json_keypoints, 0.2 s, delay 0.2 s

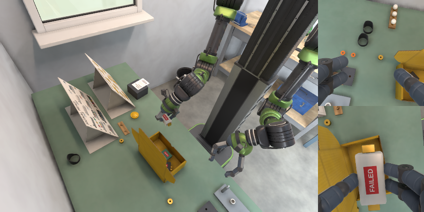R 577 -54 1133, -2 -17 -99, -99 13 0, 29, tips 0 -23 145, 12 23 146, -12 23 146. L 568 263 1167, 64 4 -77, 7 -100 0, 60, tips 0 39 145, 12 -38 146, -12 -38 146. Base. Camera 966 297 1829, -45 -47 -76, -78 62 8
{"right": {"points": [580.2, -33.3, 1251.3, 601.5, -57.1, 1133.1, 553.3, -50.5, 1133.1], "thumb": [0.0, -22.7, 145.3], "index": [11.5, 23.1, 146.0], "middle": [-11.5, 23.0, 146.1]}, "left": {"points": [490.9, 258.1, 1259.0, 570.5, 223.0, 1167.2, 565.2, 302.5, 1166.8], "thumb": [0.0, 39.0, 145.5], "index": [11.5, -37.6, 146.2], "middle": [-11.5, -37.9, 146.2]}, "base": [0.0, 0.0, 0.000]}

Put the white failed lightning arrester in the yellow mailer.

{"right": {"points": [579.9, -32.3, 1226.8, 594.0, -55.0, 1108.6, 560.6, -50.5, 1108.6], "thumb": [0.0, -8.1, 140.8], "index": [11.5, 11.8, 142.7], "middle": [-11.5, 8.6, 141.5]}, "left": {"points": [490.1, 258.8, 1233.6, 569.8, 223.3, 1141.9, 564.5, 303.6, 1141.6], "thumb": [0.0, 39.5, 145.4], "index": [11.5, -38.0, 146.2], "middle": [-11.5, -38.2, 146.3]}, "base": [0.1, -0.2, 0.000]}
